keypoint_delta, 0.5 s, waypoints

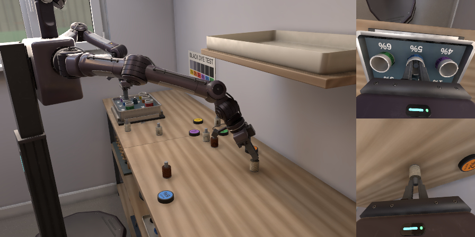R 256 524 1022, 49 87 -10, 19 0 98, 12. L -338 487 1759, 0 100 -1, -32 0 95, 15. Base. Camera 587, -2 33 94, 100 6 0

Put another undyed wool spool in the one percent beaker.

R500500500502500512498500488 L500479500 B500500500
